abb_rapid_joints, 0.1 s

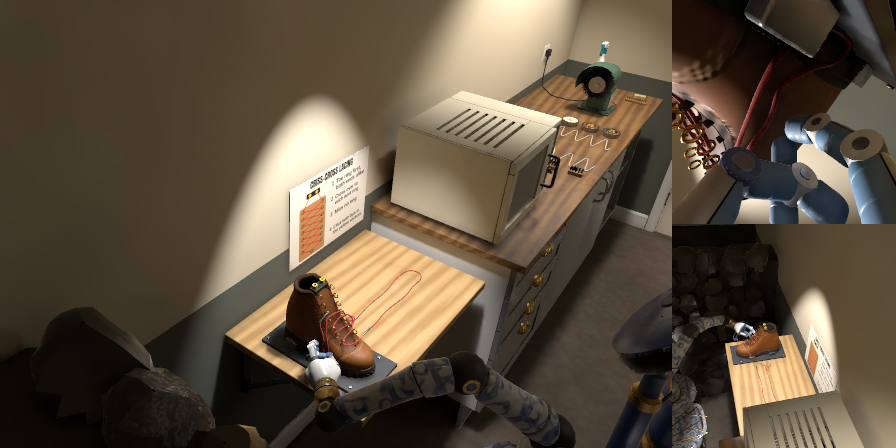R joints -30 43 6 75 -89 86 26, 675 110 890, 60 -79 -11, 80 60 -2, 16, tips 0 28 100, 9 5 147, -8 5 146. Torso joints 254. Base. Camera 121 1125 2038, 38 -75 -54, -87 -48 5
MoveAbsJ [-30.3,42.8,5.5,75.1,-88.7,86.3,26.4], vmax, fine, tool0;
g_MoveTo 15.6;
Set_thumb [0.0,28.0,100.4];
Set_index [8.8,4.6,146.9];
Set_middle [-8.1,4.8,146.4];
Set_torso [254.3];
Set_base [0.0,0.0,0.0];

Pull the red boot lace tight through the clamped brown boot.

MoveAbsJ [-30.4,42.9,5.4,74.9,-88.8,86.5,25.4], vmax, fine, tool0;
g_MoveTo 15.1;
Set_thumb [0.0,27.1,98.6];
Set_index [8.9,4.5,146.8];
Set_middle [-8.4,4.8,146.4];
